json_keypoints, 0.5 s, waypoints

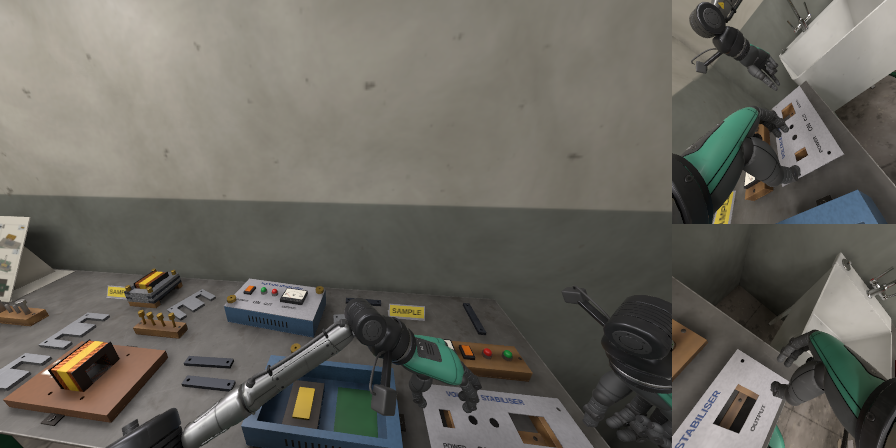R 394 -402 96, -4 26 -97, 0 -97 -26, 32, tips 15 23 124, 24 70 125, 6 70 125, -10 41 66, -21 39 60. L 397 -145 99, 5 -23 -97, 0 97 -23, 56, tips 15 -11 124, 24 -83 126, 6 -82 125, -10 -40 66, -21 -39 59. Base. Camera 126 11 542, 92 11 -38, 12 -99 -1
{"right": {"points": [398.4, -432.7, 211.5, 393.8, -377.2, 102.2, 393.8, -427.0, 89.0], "thumb": [15.2, 23.4, 124.4], "index": [23.6, 70.0, 125.3], "middle": [6.4, 70.0, 125.3], "ring": [-9.7, 40.5, 66.1], "little": [-21.2, 39.4, 59.8]}, "left": {"points": [390.9, -118.1, 215.8, 397.1, -108.3, 90.4, 396.9, -182.7, 107.9], "thumb": [15.2, -10.9, 124.3], "index": [23.8, -82.5, 125.6], "middle": [5.8, -82.3, 125.4], "ring": [-9.9, -39.7, 65.6], "little": [-21.4, -39.1, 59.3]}, "base": [0.0, 0.0, 0.000]}

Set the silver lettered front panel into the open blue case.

{"right": {"points": [406.2, -423.5, 155.4, 401.7, -368.7, 45.7, 401.2, -418.8, 32.9], "thumb": [15.2, 23.3, 124.4], "index": [23.7, 69.8, 125.5], "middle": [6.4, 70.1, 125.4], "ring": [-9.7, 40.8, 66.1], "little": [-20.9, 39.7, 59.1]}, "left": {"points": [393.3, -124.0, 154.9, 398.2, -113.0, 29.5, 398.3, -188.1, 46.5], "thumb": [15.3, -10.9, 124.3], "index": [23.8, -82.7, 125.6], "middle": [5.8, -82.0, 125.3], "ring": [-9.9, -39.9, 65.8], "little": [-20.9, -39.4, 59.7]}, "base": [0.2, 0.1, 0.000]}
